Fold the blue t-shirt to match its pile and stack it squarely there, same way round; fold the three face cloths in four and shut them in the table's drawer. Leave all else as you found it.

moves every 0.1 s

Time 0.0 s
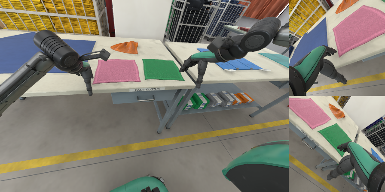C547 R557560338500600500467500594096t515488623i521606624m504606625r487607622l472604602e618500249 L446577335500600501533501406096t515512623i521394624m504394625r487393622l472396602e405565251 E479531

hold
E509499
E532497
E565495
E599492
E626490
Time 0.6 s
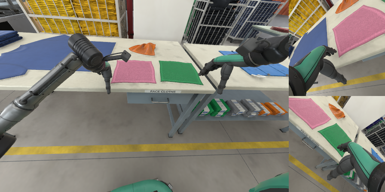C547 R577560324500600500486500599096t515488623i521606624m504606625r487607622l472604602e620500225 L468577343500600501514501401096t515512623i521394624m504394625r487393622l472396602e412565268 E491530

E641488
E643488
E629489
E603492
E567495
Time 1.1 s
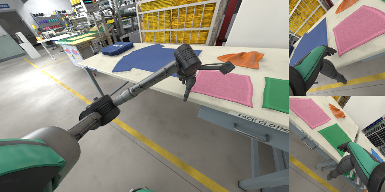C541 R620561255500600500549500587096t515488623i521606624m504606625r487607622l472604602e593502151 L545579337500600501450501413096t515512623i521394624m504394625r487393622l472396602e455566312 E530526

hold
hold
hold
hold
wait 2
R500499500 L500499500
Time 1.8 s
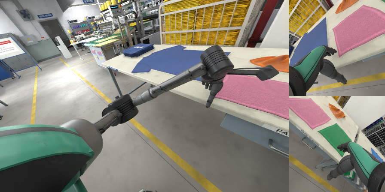C539 R622562240500600500559500580096t515488623i521606624m504606625r487607622l472604602e583502140 L558579330500600500440501420096t515512623i521394624m504394625r487393622l472396602e466567317 E537526

R499495499 L500495500e501500497
R499488499e504500495 L499487499e503496491
R499479499501500499500e507497493 L499478498501500499500e503489486
R499473498e508494494 L499472498e502482485
R499470498e507491496 L500470499e504479485
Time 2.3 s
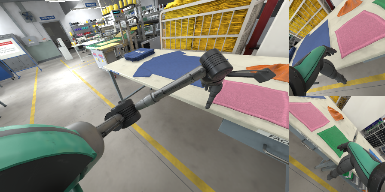C538 R624562242501600501560499580096t515488623i521606624m504606625r487607622l472604602e587509140 L561579333501600501440502420096t515512623i521394624m504394625r487393622l472396602e470571316 E537526

R500474500e507491498 L500474500e503479487
R500479501e507491498 L500479500e501479488
R500481500e506490499 L500481501e499479488
R500478500e506490499 L500479500e500478488
R500478500e506492500 L500478500e501478488
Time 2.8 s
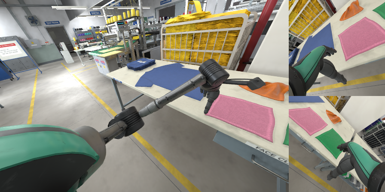C535 R629565247501600500560499580096t515488623i521606624m504606625r487607622l472604602e594519144 L566582338501600501439502421096t515512623i521394624m504394625r487393622l472396602e475575315 E537526

R500480500e506493500 L500481500e501479488
R501480500e506495501 L500481500e502480487
R501481501e506496502 L500482500e502481487
R500486501500500501500e505496502 L500487500499500501500e501483486
R500495501499500501500e503499502 Le502492488
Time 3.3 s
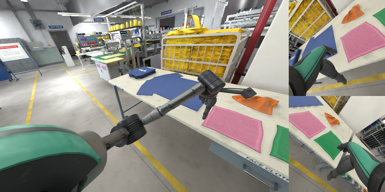C532 R633569252500600500561500579096t515488623i521606624m504606625r487607622l472604602e600531149 L571586343501600501439501421096t515512623i521394624m504394625r487393622l472396602e480579314 E537526

Re502502501 L500500500
hold
hold
hold
R499498499
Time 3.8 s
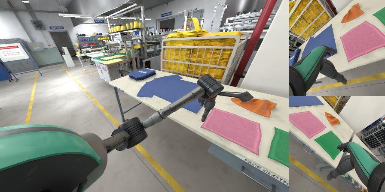C532 R633571252500600499561501579096t515488623i521606624m504606625r487607622l472604602e601533150 L571589344500600500439500421096t515512623i521394624m504394625r487393622l472396602e481580313 E537526

B500503499
B502509498
B503518496
B505527495
B507536493
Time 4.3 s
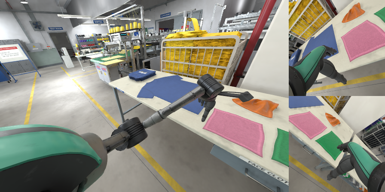C532 R633572252500600500561500579096t515488623i521606624m504606625r487607622l472604602e600533151 L571588344500600501439500421096t515512623i521394624m504394625r487393622l472396602e480580314 E537526

B509543492
B509550490
B510556489
B512561487
B513566486
